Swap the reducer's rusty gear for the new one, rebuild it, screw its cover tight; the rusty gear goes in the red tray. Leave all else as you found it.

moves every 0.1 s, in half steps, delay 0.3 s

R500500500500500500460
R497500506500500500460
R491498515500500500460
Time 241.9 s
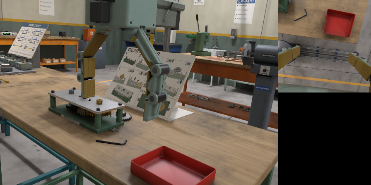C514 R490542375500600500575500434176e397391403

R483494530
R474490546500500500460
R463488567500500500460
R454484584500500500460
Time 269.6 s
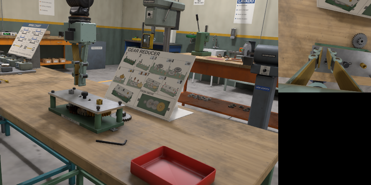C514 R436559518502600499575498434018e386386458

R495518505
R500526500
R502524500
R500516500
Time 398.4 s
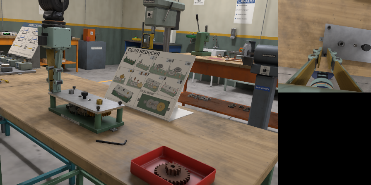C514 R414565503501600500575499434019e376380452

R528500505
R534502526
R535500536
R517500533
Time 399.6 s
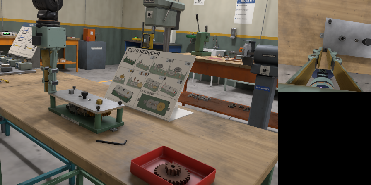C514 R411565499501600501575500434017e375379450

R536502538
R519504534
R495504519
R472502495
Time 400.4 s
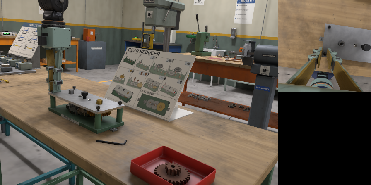C514 R414565503501600500575499434019e376380453

R526500502
R537502524
R534502538
R519504534
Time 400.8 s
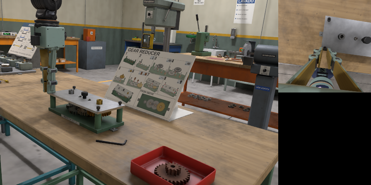C514 R413565500500600501576500435019e376379450

R493502519
R474500496
R464500474
R466502462
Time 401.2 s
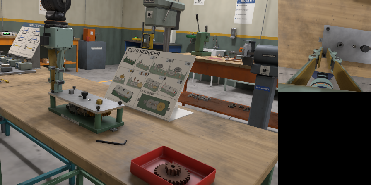C514 R416565506500600500575500434018e378382454

R478502464
R503500482
R528502505
R535502524
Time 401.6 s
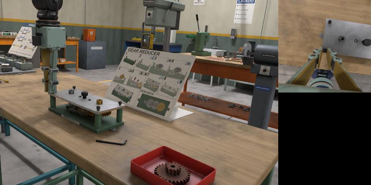C514 R411565499502600501575499434017e374379450

R535500536
R518500535
R494500521
R474500496
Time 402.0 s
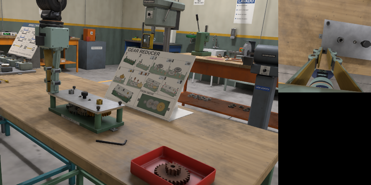C514 R416565503500600500575501434018e378381452

R464500474
R466500462
R480502464
R503500482
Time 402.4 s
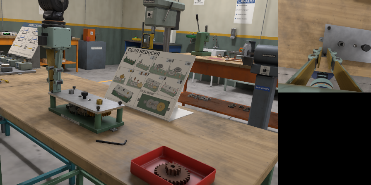C514 R414565503501600500575499434020e376380452

R526498502
R535500524
R534502538
R518502535
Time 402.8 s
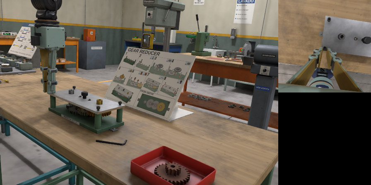C514 R413565500500600501576500435019e376379450

R496502522
R473500493
R464500474
R467500466
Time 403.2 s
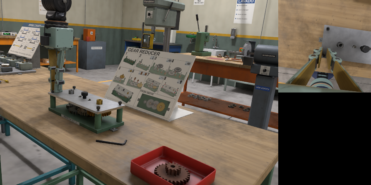C514 R417565506499600499575500434019e378382454

R483500471
R503502492
R516500513
R513500516
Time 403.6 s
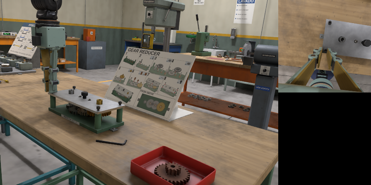C514 R412565500502600500576499435017e375379451

hold
R500500500
hold
R500498500
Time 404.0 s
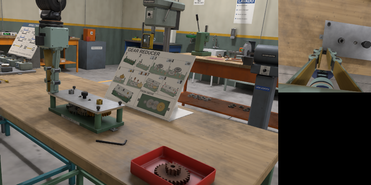C514 R414565502500600500575500434017e376380452

R500484500
R502470500
R504468503
R508476512
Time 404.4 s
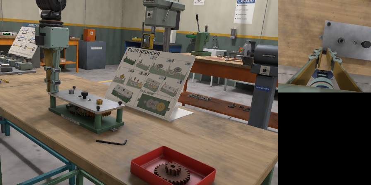C514 R414564502500600500575500434017e376380451

R522488526
R536498540
R550504555
R556504564
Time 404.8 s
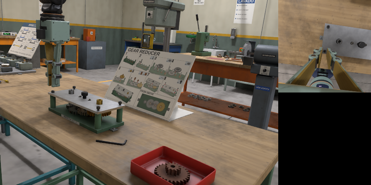C514 R417558505500600500575500434017e374378449

R553504559
R541506547
R526504529
R514508514
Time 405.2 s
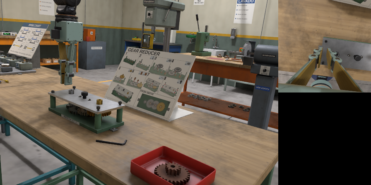C514 R428559518499600499575500434017e382384457

R505518505
R500526502
R498524500
R500516500
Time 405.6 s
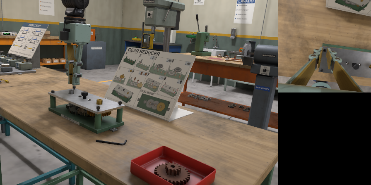C514 R432561522500600499575500434017e385387461

hold
R500502498
hold
R500500500
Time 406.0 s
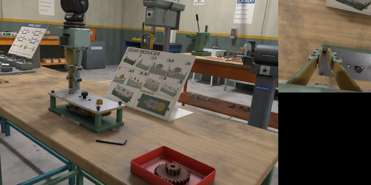C514 R432565522500600500575500434017e386388463

R498500500
R489500490
R483500479
R499500484
R520500499
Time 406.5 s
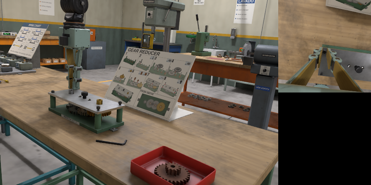C514 R431565521500600500575500434017e386388462

R531500521
R533500536
R519500534
R495500519
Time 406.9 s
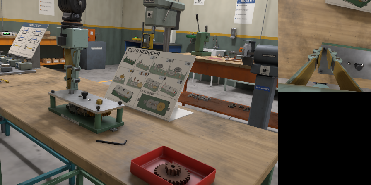C514 R431565520500600500576501434019e387388462

R472500495
R464500474
R467498464
R481498466
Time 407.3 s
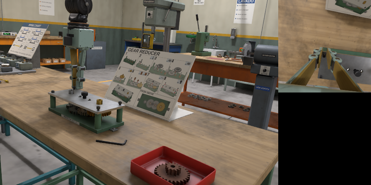C514 R433565525500600500575500434019e387389465

R507498483
R528500503
R536502526
R534502538
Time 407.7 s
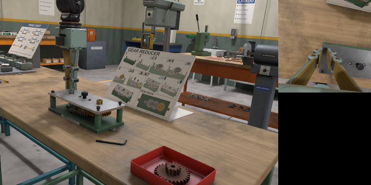C514 R428565518501600500575500434017e384387461

R517502533
R495500519
R472500495
R464500474
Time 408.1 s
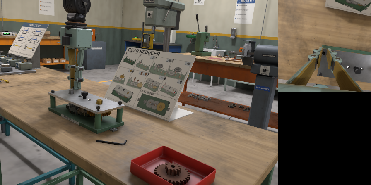C514 R434565524499600500575501434017e388390465

R465500464
R481500466
R505500483
R528498503
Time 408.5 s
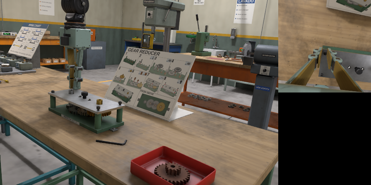C514 R430565521501600500575499434019e385387462

R537500524
R534500538
R517502533
R495500519
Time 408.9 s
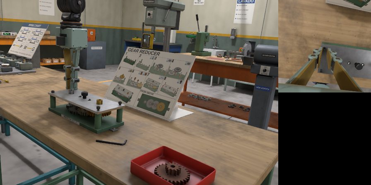C514 R431565520500600500576500435019e387388462

R472500495
R464500474
R467500464
R481500466
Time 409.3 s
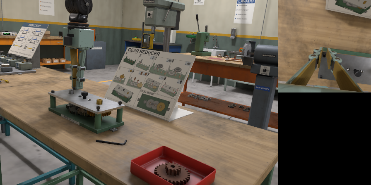C514 R433565525500600500575500434019e387389465

R505498483
R528498503
R535500524
R534504538
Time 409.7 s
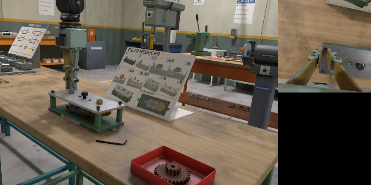C514 R428565518501600500575499434017e384387461

R519504534
R495502519
R472502495
R463502476
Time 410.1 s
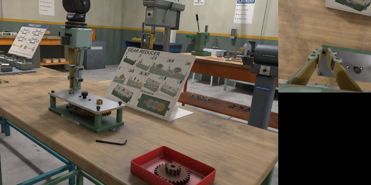C514 R434565524499600500575501434017e388390464

R465500464
R480504464
R505502481
R528500503
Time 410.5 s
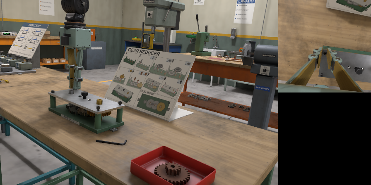C514 R430565521501600500575499434019e385387462

R534500526
R534500538
R517502533
R493502519
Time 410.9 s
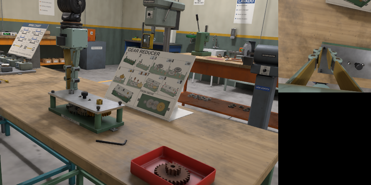C514 R431565520500600500576501435019e387388462

R472500495
R464500474
R467500464
R481500466
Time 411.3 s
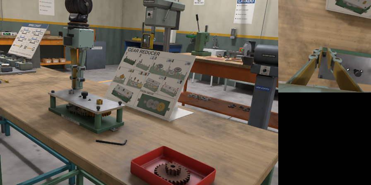C514 R433565525500600500575500434019e387389465

R505500481
R528500503
R534502526
R534502538
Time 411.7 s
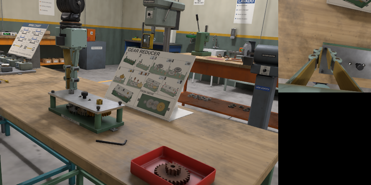C514 R428565518501600500575499434017e385387461

R517502533
R493500519
R474500496
R464500474
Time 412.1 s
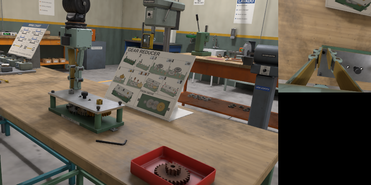C514 R434565524500600500576500434017e388390465

R465500464
R480500464
R505500483
R528500503
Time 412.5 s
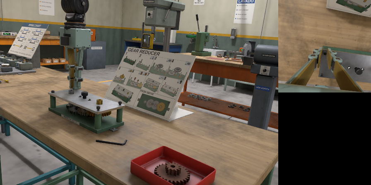C514 R430565522501600500575499434018e385387462

R535500524
R534502538
R519504534
R497502520
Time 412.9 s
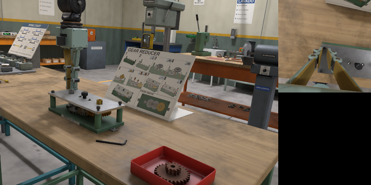C514 R431565520499600500576501435018e387388462

R472500495
R463500476
R469500466
R485500471
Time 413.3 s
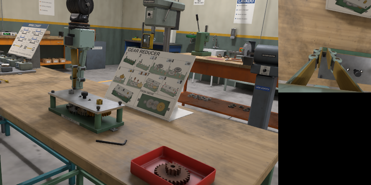C514 R433565525499600499575500434019e387390465

R505502495
R518500515
R516502515
R505500505
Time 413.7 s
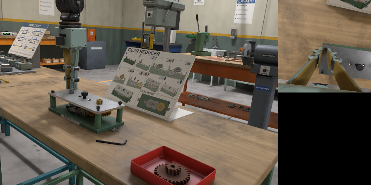C514 R429565519502600501575499434017e385387462

hold
hold
R498484500
R500468498
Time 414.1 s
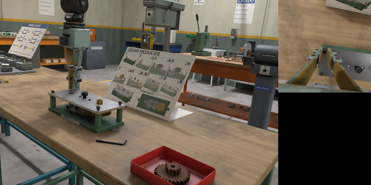C514 R432565522500600500575500434017e386388463

R505466495
R512476492
R526488478
R541498462
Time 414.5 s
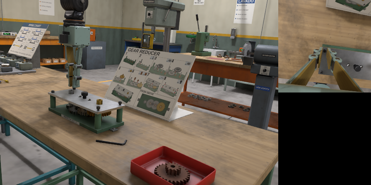C514 R432560521500600500575500434017e384386460

R561504447
R571502437
R576500432
R578502432
